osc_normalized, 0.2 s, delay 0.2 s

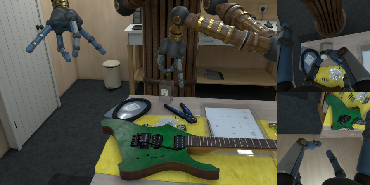R 687 -322 1259, 50 29 -82, 42 75 51, 29, tips 0 -24 179, 146 0 157, 0 25 179, -146 0 157. L 349 15 1082, -26 -17 -95, -55 83 0, 17, tips 0 18 178, 128 0 172, 0 -18 178, -128 0 172. Camera 1503 80 1532, -88 -17 -45, -17 99 -4

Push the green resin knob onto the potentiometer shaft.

[0.000, -0.001, 0.000, 0.000, 0.000, -0.001, 0.70, 0.000, 0.000, 0.000, 0.000, 0.000, 0.000, 0.000, 0.000, 0.000, 0.000, 0.000, 0.000, -0.003, -0.001, -0.008, 0.000, 0.000, -0.001, 0.99, 0.000, 0.000, 0.000, 0.000, 0.000, 0.000, 0.000, 0.000, 0.000, 0.000, 0.000, 0.000]
